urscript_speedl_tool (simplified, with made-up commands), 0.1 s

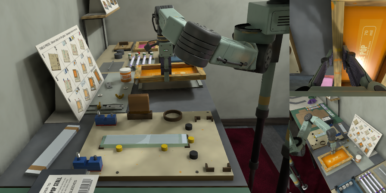R 66 365 980, 0 100 0, 3 0 100, 24. Base. Camera 454, -3 42 91, 100 7 0

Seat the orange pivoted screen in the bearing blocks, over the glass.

speedl(in_tool([0.043, -0.208, -0.083, 0.01, 0.01, 0.02]), a=5)
rq_move(224)
set_base([0.000, 0.000, 0.00])
